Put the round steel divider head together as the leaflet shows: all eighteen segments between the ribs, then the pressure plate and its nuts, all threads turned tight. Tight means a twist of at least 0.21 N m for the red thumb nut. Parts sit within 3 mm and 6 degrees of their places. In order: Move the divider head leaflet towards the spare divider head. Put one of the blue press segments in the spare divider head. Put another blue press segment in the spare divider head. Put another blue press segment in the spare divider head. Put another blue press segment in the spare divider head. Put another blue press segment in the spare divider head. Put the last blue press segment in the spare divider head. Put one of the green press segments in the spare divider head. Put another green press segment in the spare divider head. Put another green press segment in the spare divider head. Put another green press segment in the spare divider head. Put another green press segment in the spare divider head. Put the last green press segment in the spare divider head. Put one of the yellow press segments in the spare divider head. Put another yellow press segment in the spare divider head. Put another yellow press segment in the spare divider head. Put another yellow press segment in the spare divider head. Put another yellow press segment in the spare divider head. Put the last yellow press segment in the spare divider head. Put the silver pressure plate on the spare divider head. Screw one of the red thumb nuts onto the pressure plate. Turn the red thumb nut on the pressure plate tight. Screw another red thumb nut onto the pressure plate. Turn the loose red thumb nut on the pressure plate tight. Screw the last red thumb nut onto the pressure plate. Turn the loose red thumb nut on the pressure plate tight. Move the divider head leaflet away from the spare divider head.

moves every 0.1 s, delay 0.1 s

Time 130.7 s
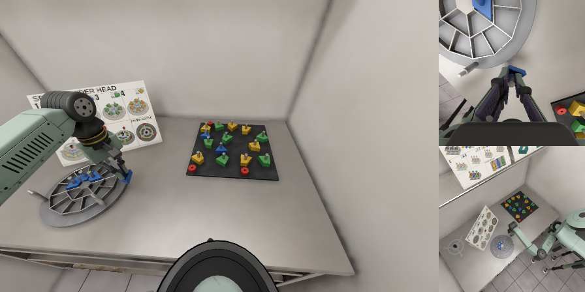C544 R412604324501600500552500585010e413558235

R447501495500514501500
R453502496500511501500
R462502496500508501500
R473503498500506502500
R482503499
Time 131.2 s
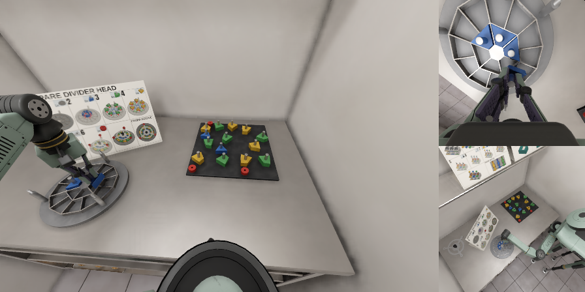C544 R387605320501600500568500573010e412562236

R492502500500501501500
hold
hold
hold
R500502501
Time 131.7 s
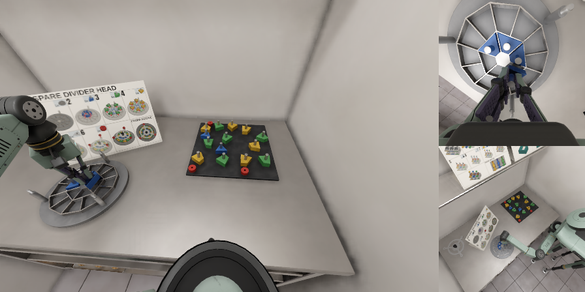C544 R384606320500600500569500572010e412563236

R500505501
R500506500500499500500
R501506500500498500500
R501505500
R500506500
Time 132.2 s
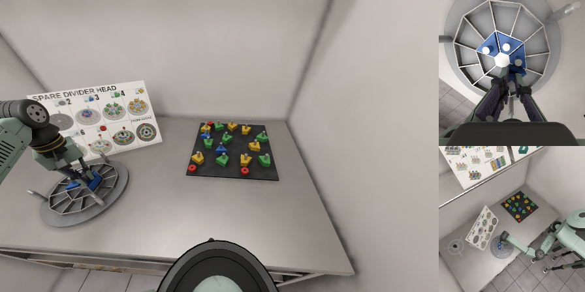C544 R385608321500600500568500573010e412564236

R499505500
R500505500
R500505500
R500505500
R500504500
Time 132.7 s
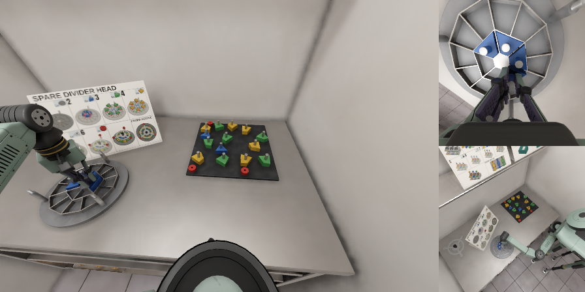C544 R384611321500600500568500573010e412565236

R500504500
R500504500
R500503500500500500510
R500502500
hold
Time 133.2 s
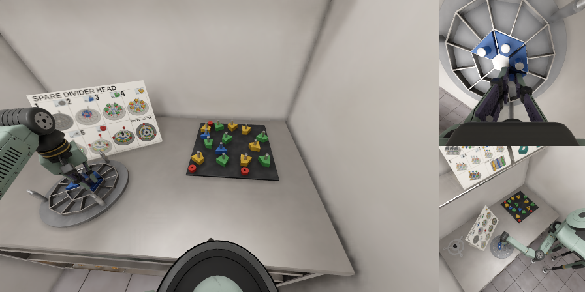C544 R384613321500600500568500573015e412566236

hold
hold
hold
R500491500
R500480500
R501466500
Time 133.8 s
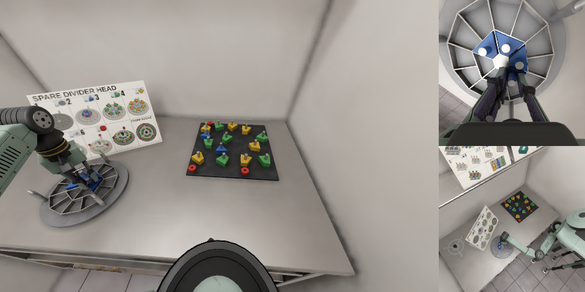C544 R384611320500600500568500573020e412566236

R505459502
R523470510500498500500
R541488517500496500500
R550499521500496499500
R552500522500495499500
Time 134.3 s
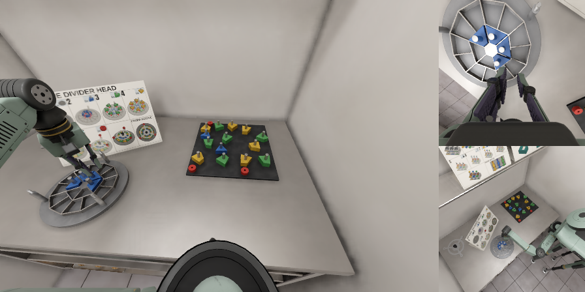C544 R396597325499600500566500576020e413558239

R552500522500494500500
R552500522500493500500
R551500521500493499500
R552500522500493499500
R552500522500492499500
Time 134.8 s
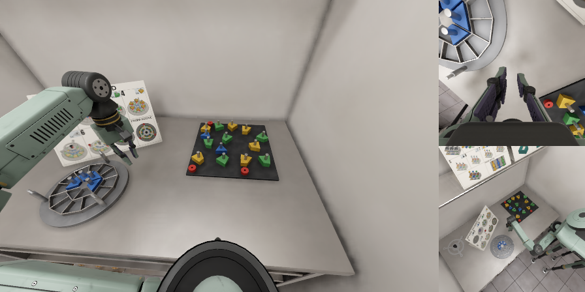C544 R423597337499600500556500583020e414555248

R552500522500492499500e507488527
R552500521501492499500
R550500520501492500500
R551500521500492500500
R552500522500492499500
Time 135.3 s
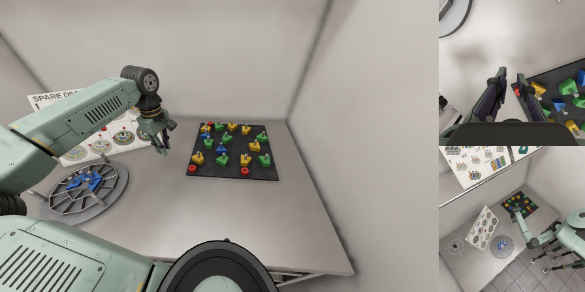C544 R454598350499600500542500591020e419548267

R550500522500492499500
R550500521500493500500
R551502521501493500500e517506541
R551503521501494499500e518510541
R550505521501494499500
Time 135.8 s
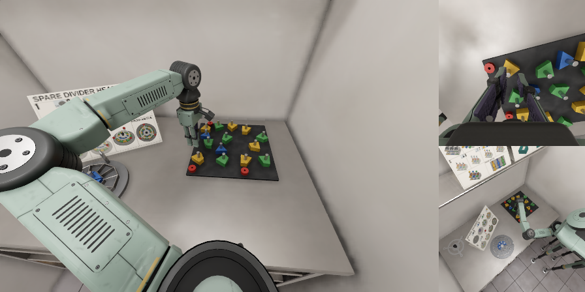C544 R480598361500600500530500596021e429548288

R549506521500495500500
R544509519500496500500
R535511515501497500500
R523512509501498499500
R512511505
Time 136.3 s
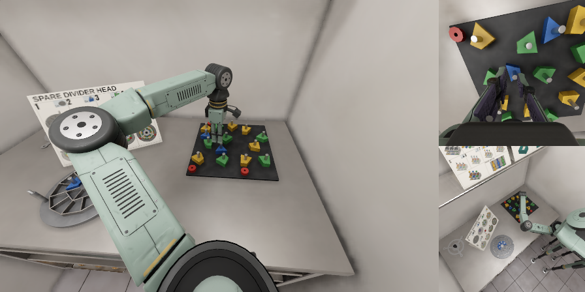C544 R501603370500600500523501597020e440549304

R504507502
R501503500
hold
hold
R500508500
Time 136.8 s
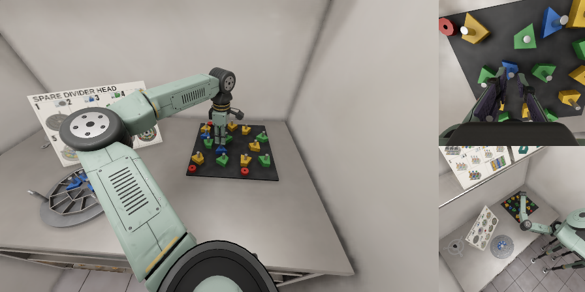C544 R502605371500600500523500597020e441550304

R500516500
R500519500
R500515500
R500512500
R500508500
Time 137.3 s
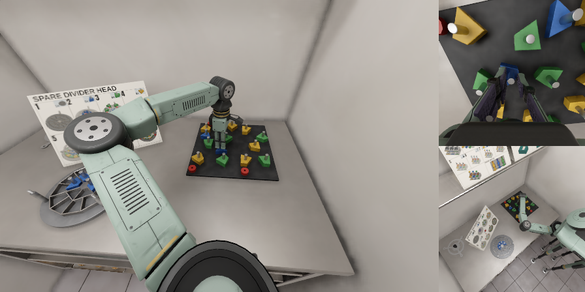C544 R502613370500600500523500597020e440553305

R500504500
hold
hold
R500500500500500500486
hold
hold
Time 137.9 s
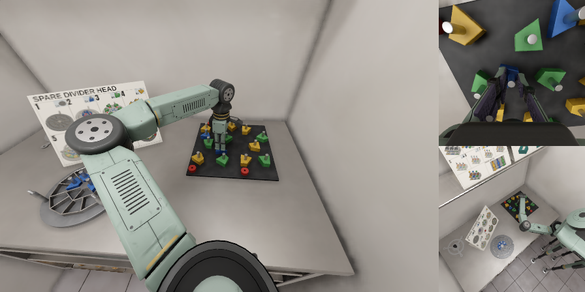C544 R502614370500600500523500597020e439554305

hold
hold
hold
hold
hold
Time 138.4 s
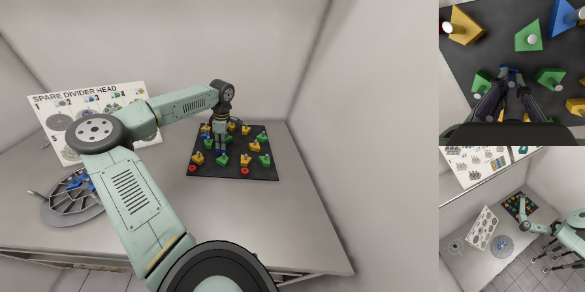C544 R502614370500600500523500597010e439554305

R499491500
R496481499
R488470494500499500500
R478465489
R467467485500498500500
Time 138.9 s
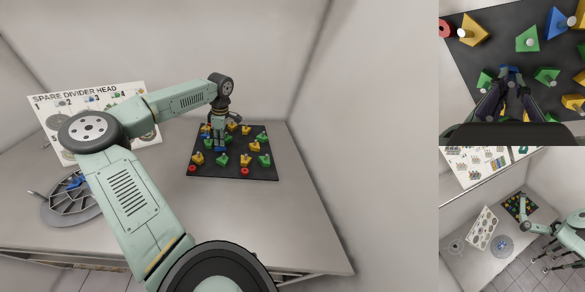C544 R500607369500600500522500598010e439550303

R459473482500497500500
R455481479499496500500
R452487478499496500500
R451492478499496501500
R450495478499495501500
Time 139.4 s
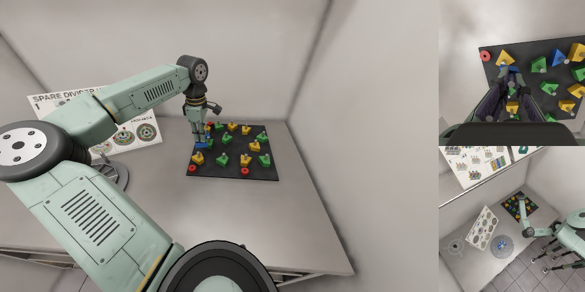C544 R479594360501600501517499599010e428546285

R451498478499495500500
R449500477500494500500
R450500477500494500500
R451500477500494501500
R450500477499494501500
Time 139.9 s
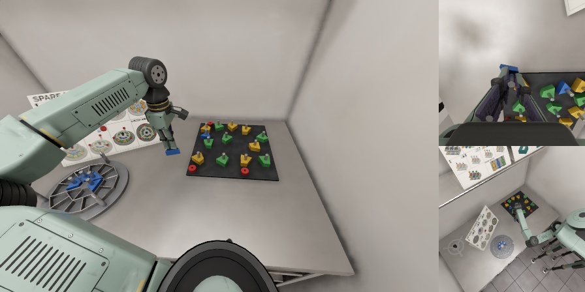C544 R450593346501600501506499600010e417549261

R450500477499494501500e494503467
R449500477500494500500e496502469
R451500478500495500500
R450500478500495500500
R451500478500494501500
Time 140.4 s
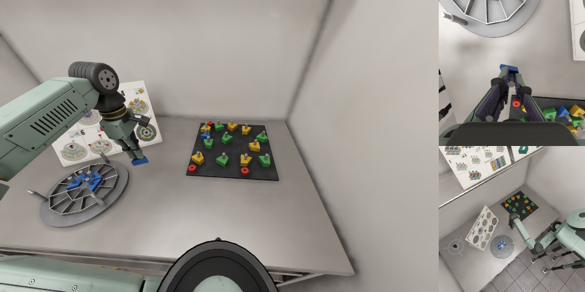C544 R426592335501600500497500600010e415551247

R450501477499494501500
R450501477499495501500
R450502478500496500500
R451503478500496500500
R450506477500496501500
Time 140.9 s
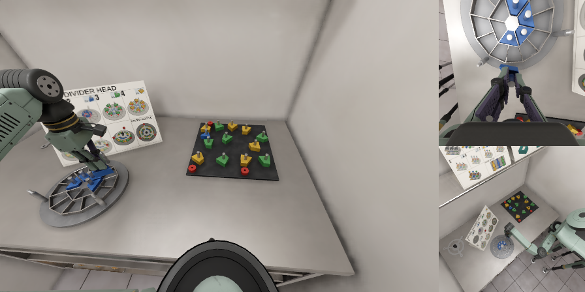C544 R400593323501600500487500599010e414554237

R454510479500497501500
R468519486500498501500
R482526493
R494524498
R498517500
